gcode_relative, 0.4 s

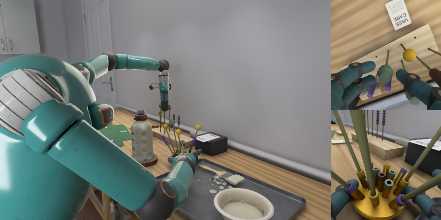R 478 216 34, 26 94 -21, 96 -23 14, 86, tips 0 -50 148, 12 76 146, -12 29 147. L 463 547 190, -2 -9 -100, 14 99 -9, 30, tips 0 24 145, 12 -23 147, -12 -23 146. Base. Camera 211 -711 447, 20 96 -21, 98 -21 -3

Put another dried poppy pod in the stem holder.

T1 G91 G1 X0.0 Y0.0 Z0.0 A0.0 B0.0 C0.0 S70.2
T2 G91 G1 X-0.1 Y0.8 Z-1.1 A0.0 B0.0 C0.0 S16.6
T2 M100 (thumb) 0.0 -5.9 0.0
T2 M100 (index) 0.0 7.3 0.0
T2 M100 (middle) 0.0 5.7 0.0
